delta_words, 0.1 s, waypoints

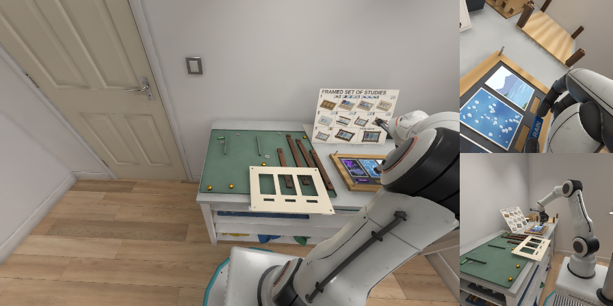R 697 541 408, 0 100 -2, 100 0 -3, 25, tips 24 35 155, 24 99 157, 9 64 89, -14 61 80, -31 59 72. Base. Camera 609, 0 71 71, 100 0 0

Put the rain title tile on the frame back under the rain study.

R down 27 tipright 1 close 15t500506498i501493498m500499501r500500500l501499501 B500501500
